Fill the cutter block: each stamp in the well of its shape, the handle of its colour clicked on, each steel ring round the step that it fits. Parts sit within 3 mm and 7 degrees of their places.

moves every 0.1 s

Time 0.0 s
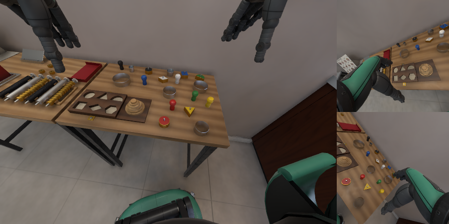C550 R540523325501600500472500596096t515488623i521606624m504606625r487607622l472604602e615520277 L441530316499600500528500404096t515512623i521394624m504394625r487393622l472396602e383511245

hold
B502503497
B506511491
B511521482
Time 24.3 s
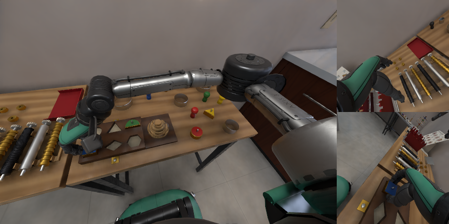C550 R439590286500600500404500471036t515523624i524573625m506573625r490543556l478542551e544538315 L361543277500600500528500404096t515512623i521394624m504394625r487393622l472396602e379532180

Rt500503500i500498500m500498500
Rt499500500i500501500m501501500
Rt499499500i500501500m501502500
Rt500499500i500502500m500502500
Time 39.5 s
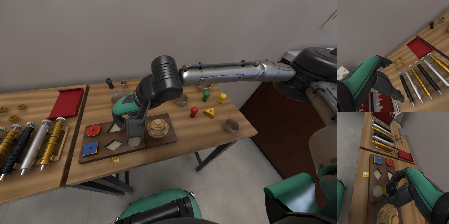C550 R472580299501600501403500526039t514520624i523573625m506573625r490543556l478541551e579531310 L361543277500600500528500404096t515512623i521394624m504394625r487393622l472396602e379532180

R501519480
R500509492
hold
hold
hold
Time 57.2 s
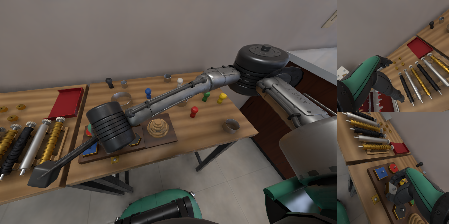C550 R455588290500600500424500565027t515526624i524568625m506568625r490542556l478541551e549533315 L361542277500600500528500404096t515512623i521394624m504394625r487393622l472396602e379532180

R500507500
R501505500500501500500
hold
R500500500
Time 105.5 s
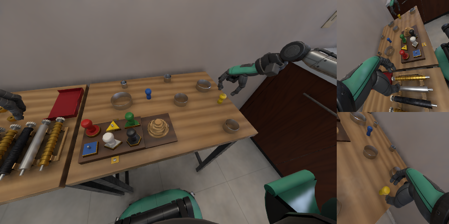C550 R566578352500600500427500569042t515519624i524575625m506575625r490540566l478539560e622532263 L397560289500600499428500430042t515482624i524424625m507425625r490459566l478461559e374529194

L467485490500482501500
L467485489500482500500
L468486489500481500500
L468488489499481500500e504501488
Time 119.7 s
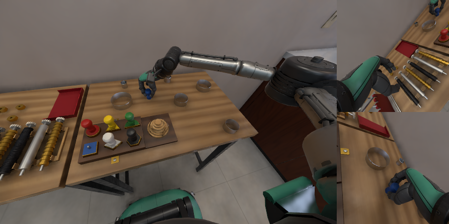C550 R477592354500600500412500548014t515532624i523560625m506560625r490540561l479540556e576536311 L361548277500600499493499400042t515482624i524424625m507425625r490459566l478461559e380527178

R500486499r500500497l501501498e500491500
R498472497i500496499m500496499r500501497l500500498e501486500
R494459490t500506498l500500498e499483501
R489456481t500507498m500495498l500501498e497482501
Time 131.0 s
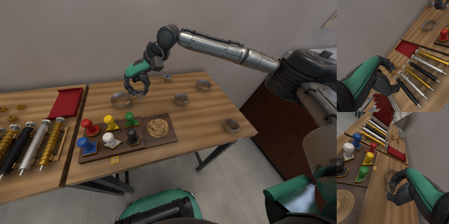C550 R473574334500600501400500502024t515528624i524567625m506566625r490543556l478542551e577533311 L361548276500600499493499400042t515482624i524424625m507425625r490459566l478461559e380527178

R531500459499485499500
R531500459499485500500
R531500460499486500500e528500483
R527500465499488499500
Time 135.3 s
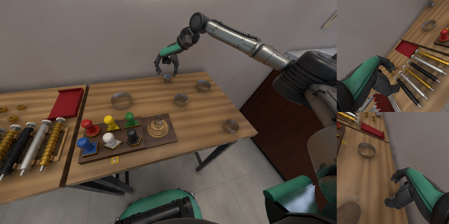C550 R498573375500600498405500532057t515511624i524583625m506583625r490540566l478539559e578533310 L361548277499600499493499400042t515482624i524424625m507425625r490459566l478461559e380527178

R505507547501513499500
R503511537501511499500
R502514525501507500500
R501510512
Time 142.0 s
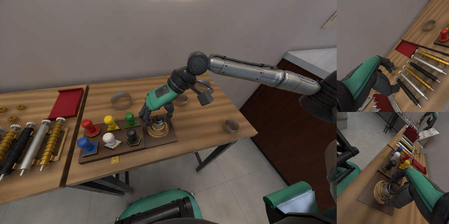C550 R492582310500600500404500472054t515512625i524581625m506581625r490540563l478540555e595537300 L361549277500600499493499400042t515482624i524424625m507425625r490459566l478461559e380527178

R500478499t500493500i500508500m500508500r500500502
R508471500r500500502
R527480502r500500502l500500502
R544491503
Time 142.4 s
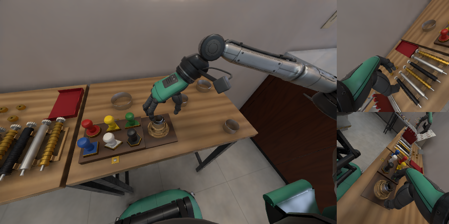C550 R500573311500600500404500472068t514506625i524588625m506589625r490541566l478540558e600535298 L361549277500600499493499400042t515482624i524424625m507425625r490459566l478461559e380527178

R552497502
R553500502l501500501
R553500503500499500500
R553500503
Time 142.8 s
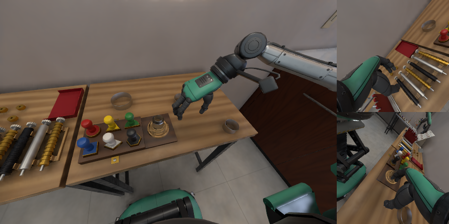C550 R522572312499600500404500471069t514505625i524589625m506589625r490541566l479540559e614533281 L360549277500600499493499400042t515482624i524424625m507425625r490459566l478461559e380527178

R554500503
R554501503500500499500
R554501503
R554502503e511497466
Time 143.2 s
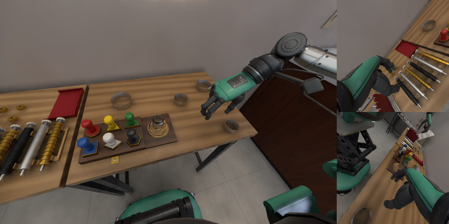C550 R546573313500600501404500471069t514505625i524589625m506589625r490541566l479540559e622529263 L360548277500600499493499400042t515482624i524424625m507425625r490459566l478461559e380527178

R553504503
R549507503
R539514502
R525515501
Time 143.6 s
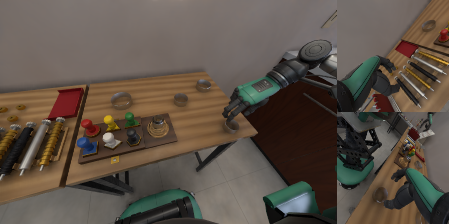C550 R564577315499600500404500471069t514505625i524589625m506589625r490541566l479540559e624528252 L360548277500600499493499400042t515482624i524424625m507425625r490459566l478461559e380527178

R511509500
R503503500
hold
hold
R499510500
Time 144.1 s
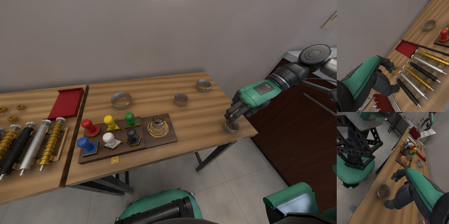C550 R566578315500600500404500471069t514505625i524589625m506589625r490541566l479540559e624528251 L361548277500600499493499400042t515482624i524424625m507425625r490459566l478461559e380527178

R499521501
R499526501
R500526500t501502500i500497500m500497500
R500519500t501507500i500492500m500492500
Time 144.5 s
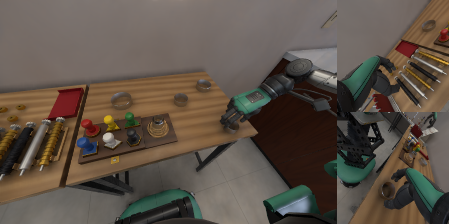C550 R566588315500600500404500471068t515506625i524588625m506588625r490541566l479540559e624528252 L361548277500600499493499400042t515482624i524424625m507425625r490459566l478461559e380527178

R500512500t500511500i500488500m500488500
Rt500510500i500494500m500490500
R500501499t500503500m500498500
R500500499t501508499i499497499m500498499r500500497l500500498
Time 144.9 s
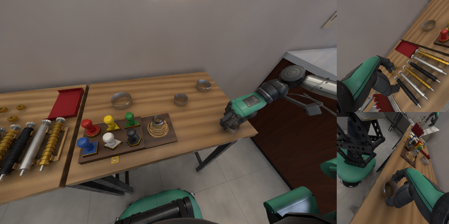C550 R566591315500600500404500471051t515513625i524580626m506579625r490541566l479540559e624528253 L361548277500600499493499400042t515482624i524424625m507425625r490459566l478461559e380527178

Rt501513498i499494499m500496498
R500500500r500500497l501500497
Rt500514498i500491499m500492499r500500497
R500498500r500500497l501500498
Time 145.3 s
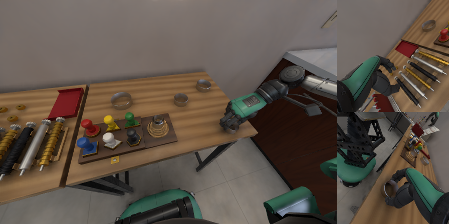C550 R566592315500600500404500471049t515515624i524579625m506579625r490541562l479540556e624528253 L361548277500600499493499400042t515482624i524424625m507425625r490459566l478461559e380527178

R499487500r500500497l500500498
R496475500t501514498i499491499r500500497l500500498
R489464499
R479459499r500501497l500501498
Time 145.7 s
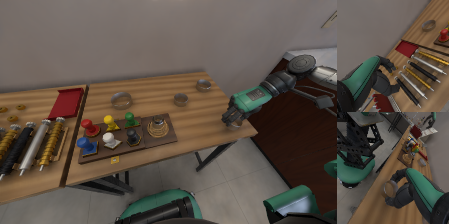C550 R563582315500600500404500471049t515515624i524578625m506578625r491540559l479540553e624528252 L361548277500600499493499400042t515482624i524424625m507425625r490459566l478461559e380527178

R468464498
R459473498
R453483498r499501499l500501499
R450491498
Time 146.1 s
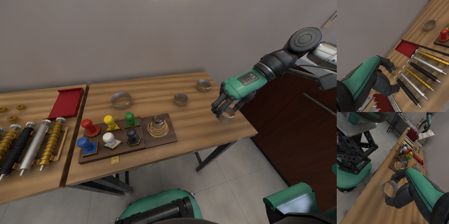C550 R547570314501600500404501471049t515515624i524578625m506578625r490541557l479541552e622529261 L361548277500600499493499400042t515482624i524424625m507425625r490459566l478461559e380527178

R449496497
R450499497t502514498r500501499
R450500497
R449500497e478503539
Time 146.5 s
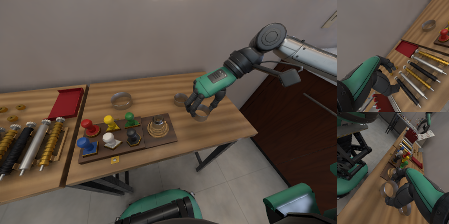C550 R525569312501600500404501471049t515515624i524578625m506578625r490542556l478542551e616532278 L361548277499600499493499400042t515482624i524424625m507425625r490459566l478461559e380527178

R449500497
R449500497
R449501497
R452501498e467501533
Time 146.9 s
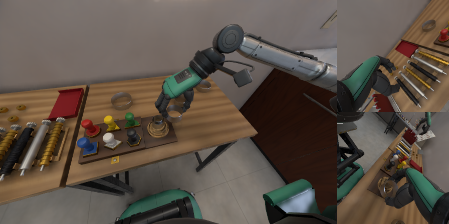C550 R503569311501600500404501471049t516514624i524578625m506578625r490543556l478542551e603534295 L360549277499600499493499400042t515482624i524424625m507425625r490459566l478461559e380527178

R464507498
R478513499
R491510500
hold
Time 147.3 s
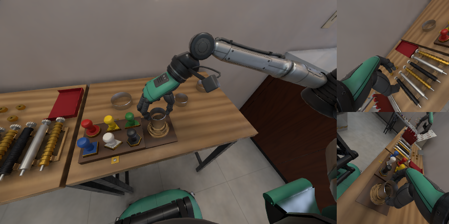C550 R492573310500600500404500471049t516514624i524578625m506578625r490543556l478542551e595535301 L361548277500600499493499400042t515482624i524424625m507425625r490459566l478461559e380527178

R501500500500500500500
hold
R500501500
R501504500
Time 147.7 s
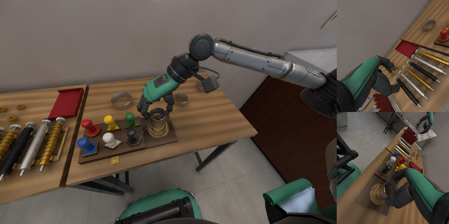C550 R492573310500600500404501471049t516514624i524578625m506578625r490543556l478542551e595535301 L361548277500600499493499400042t515482624i524424625m507425625r490459566l478461559e380527178

R502508500
R502513500
R501516500
R500515500
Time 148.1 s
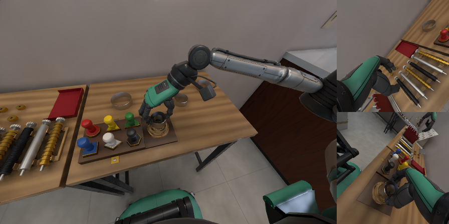C550 R492579310500600500404500471049t516514624i524578625m506578625r490543556l478542551e595537301 L361548277500600499493499400042t515482624i524424625m507425625r490459566l478461559e380527178

R500513500
R500509500
R501507500
R501506500
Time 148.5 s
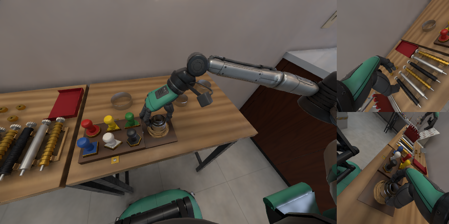C550 R492583310500600500404500471049t516515624i524578625m506578625r490543556l478542551e595538300 L361548277500600499493499400042t515482624i524424625m507425625r490459566l478461559e380527178

R501505500
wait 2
Rt500511499i499494500m500495499
R501500500t500504500i500498500m500498500
Rt500499500i500501500m500501500
Rt500499500m500501500
Rt500498500i500501500m500501500
Rt500497500i500502500m500502500
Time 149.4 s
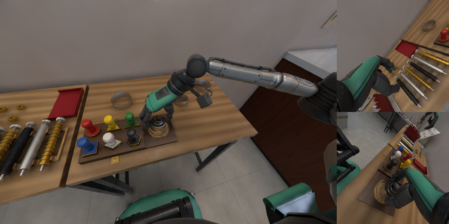C550 R492584310500600500404500471053t515513624i524581625m506580625r490543556l478542551e595539300 L361548277500600499493499400042t515482624i524424625m507425625r490459566l478461559e380527178

Rt500495500i500505500m500506500r500499501l500499501
Rt500495500i500506500m500507500r500497503l500499504
Ri499504500m500504500r500498506l500499503
Rl501499506
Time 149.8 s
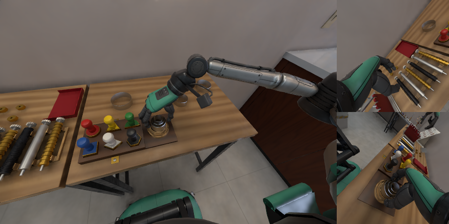C550 R492584310500600500404500471064t515508624i524586625m506586625r490540559l478540554e595539300 L361548277500600499493499400042t515482624i524424625m507425625r490459566l478461559e380527178

R499495500r500500503l501499504
R499481500r500500502l501499504
R502471503t500496500i500504500m500504500r500500502l500500502e500487501
R510474515t500492500i500508500m500508500r500500502
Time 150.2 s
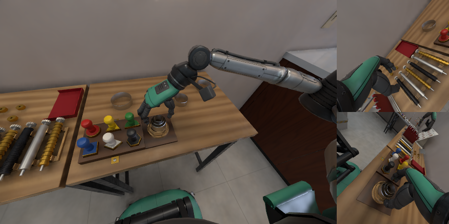C550 R492577311500600500404500471066t515506624i523588625m506587625r490540563l479539559e595536301 L361548277500600499493499400042t515482624i524424625m507425625r490459566l478461559e380527178

R518483528r500500502l500500501
R524492537r500500502
R526498542
R527500544
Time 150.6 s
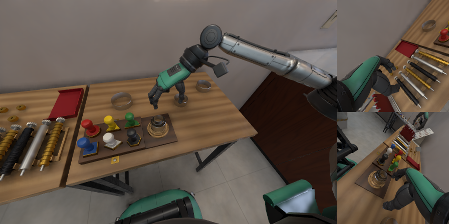C550 R501573326500600500404500471080t515499624i523594625m506594625r490540566l479539560e597535299 L360549277500600499493499400042t515482624i524424625m507425625r490459566l478461559e380527178

R527501544
R527503543
R525507540e495500504
R520513531e495502504
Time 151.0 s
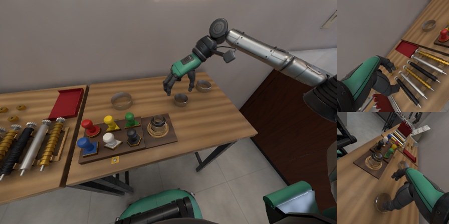C550 R513574344500600499404500471080t515499624i523594625m506594625r490540566l479539560e596536300 L360549277500600499493499400042t515482624i524424625m507425625r490459566l478461559e380527178

R513515521e497504502
R506510509e498501502
hold
hold
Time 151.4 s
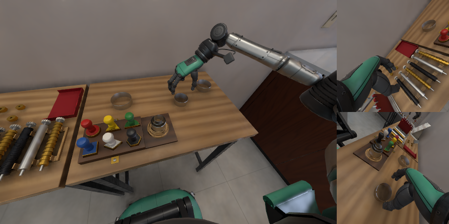C550 R516578350500600500404500471080t515499624i523594625m506594625r490540566l479539560e595536301 L361548276500600499493499400042t515482624i524424625m507425625r490459566l478461559e380527178

hold
R500510500
R500521500
R500527500
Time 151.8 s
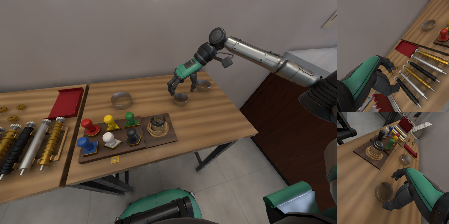C550 R516582350500600500404500471080t515499624i523594625m506594625r490540566l479539560e595538300 L361548277500600499493499400042t515482624i524424625m507425625r490459566l478461559e380527178

R500526499t500503500i500497500m500497500
R500519499t500508500i500492500m500492500
R500511500t500512500i500488500m500488500
R500505500t500503500i500499500m500499500
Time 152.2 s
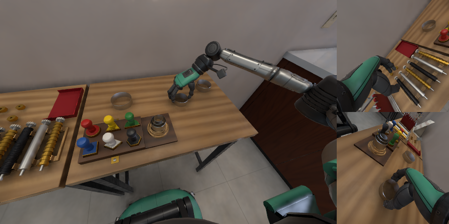C550 R516591350500600500404500471065t515507624i523586625m506586625r490540566l479539560e595541300 L361548277500600499493499400042t515482624i524424625m507425625r490459566l478461559e380527178

Rt500507500i500497500m500497500r500500499l500500498
Rt500512500i500495500m500496499r500500497l501500497
Rt500515499i500492500m500493499
Rt501514499i500492500m500492499r500500497l501501497
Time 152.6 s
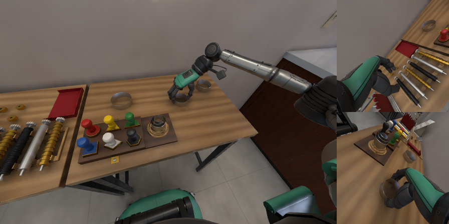C550 R516592350500600500404500471062t515509625i524586625m506586625r490540564l479539557e595541300 L361548277500600499493499400042t515482624i524424625m507425625r490459566l478461559e380527178

Rt501514499i499491500r500500497
R500498500r500500497l500500498
R500488499r500500497l500500498
R499476498
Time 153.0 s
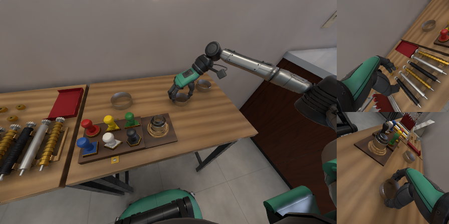C550 R516590349500600500404500471061t515509625i524585626m506585625r490540560l479540554e595540300 L361548277500600499493499400042t515482624i524424625m507425625r490459566l478461559e380527178

R495465493r500501497l500501498
R491459485e503485499
R485462476
R480471468500500501500t501515499r499501499l500501498
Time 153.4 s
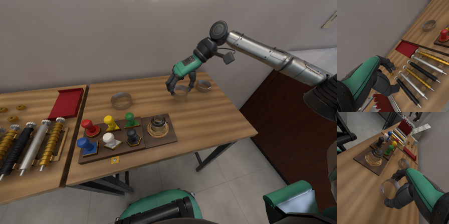C550 R512574343500600500404500471061t515509625i524585626m506585625r490541557l479541552e597535300 L360549277500600499493499400042t515482624i524424625m507425625r490459566l478461559e380527178

R477483463
R475491460500500500500
R474496459r500502499
R474498458
